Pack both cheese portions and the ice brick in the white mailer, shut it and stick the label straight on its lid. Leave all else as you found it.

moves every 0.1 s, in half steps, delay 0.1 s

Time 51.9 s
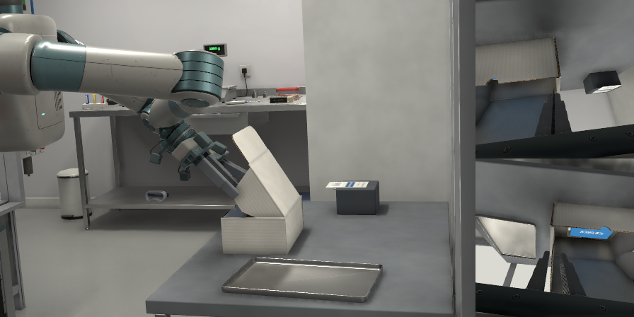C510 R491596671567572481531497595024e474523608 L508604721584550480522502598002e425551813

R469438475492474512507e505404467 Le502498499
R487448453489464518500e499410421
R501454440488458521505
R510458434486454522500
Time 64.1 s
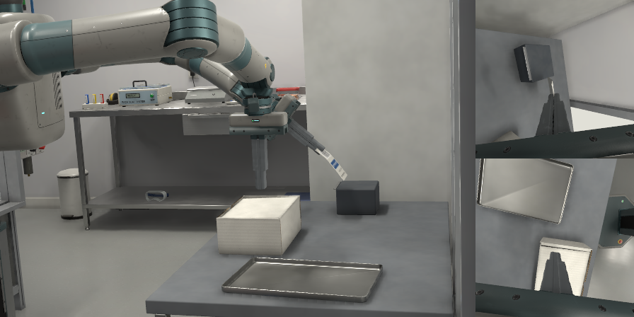C510 R505593666499600500404499528000e473499592 L548587742573565479562424482000e443508811

Re500498504 L392500389
L390500389
R497496499 L390500389
L390502389
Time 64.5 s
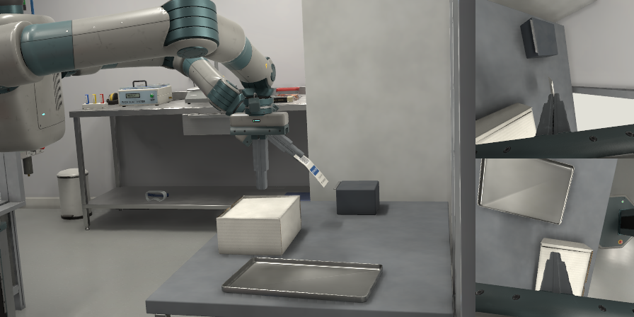C510 R505593666499600500404499528000e473498592 L530587723574564479562423482000e446513809

L390502389
L393502390
L397500395
L403502402e563534425
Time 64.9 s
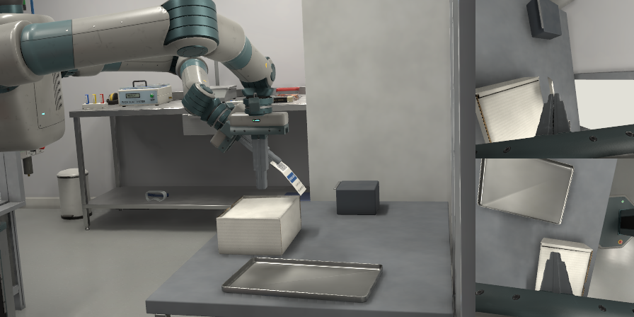C510 R505593666499600500404499528000e473498592 L516588709573564479562423482000e451517803

L418500416
L434500433
L456500456
hold
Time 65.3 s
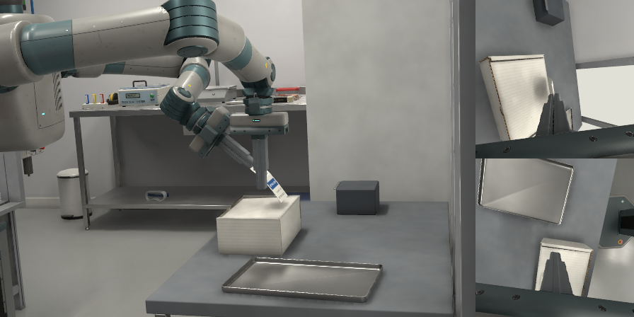C510 R505593666499600500404499528000e473498592 L503588695573564478562423482000e461523791

hold
hold
hold
hold
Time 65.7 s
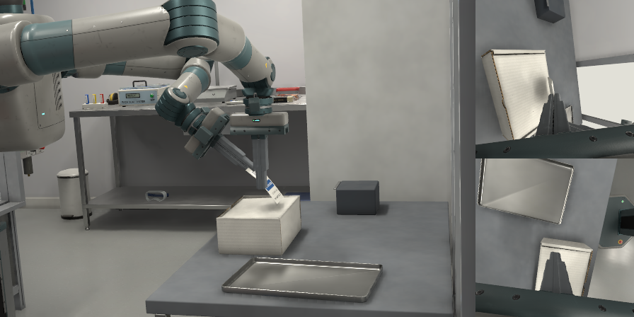C510 R505593666499600500404499528000e473498592 L502588694573564478562423482000e462523790

R502506514502500499500 L499510498
R508514532 L499524498
R517524556 L491534500
R522530572 L482538504
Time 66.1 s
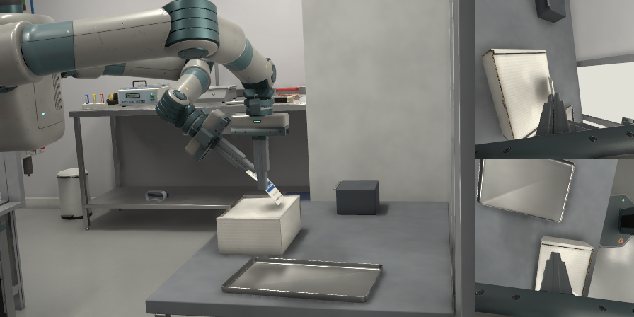C510 R506594668499600500404499528000e473499594 L502590694573564479562424482000e462524790

R524532581501500497500 L474538505
R523534584e505540594 L470542507e492532501
R522530578e501536590 L470546507e491534500
R520528568e498534582 L472552506e491536500
